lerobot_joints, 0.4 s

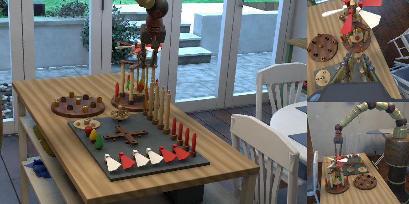R joints 8 45 22 60 40 49 -98, 825 21 1046, 22 45 -86, 90 -44 0, 24. Torso joints 377. Base. Camera -308 -1543 1561, 56 75 -33, 81 -58 5
{"j1.pos": 8.2, "j2.pos": 45.4, "j3.pos": 22.2, "j4.pos": 60.3, "j5.pos": 39.6, "j6.pos": 49.0, "j7.pos": -97.8, "grip.pos": 18, "t1.pos": 377.4, "forward.pos": 0.0, "left.pos": 0.0, "turn_left.pos": 0.0}

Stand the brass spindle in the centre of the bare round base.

{"j1.pos": 8.2, "j2.pos": 47.9, "j3.pos": 23.3, "j4.pos": 59.1, "j5.pos": 40.9, "j6.pos": 47.2, "j7.pos": -99.8, "grip.pos": 5, "t1.pos": 377.4, "forward.pos": 0.2, "left.pos": 0.0, "turn_left.pos": 0.0}
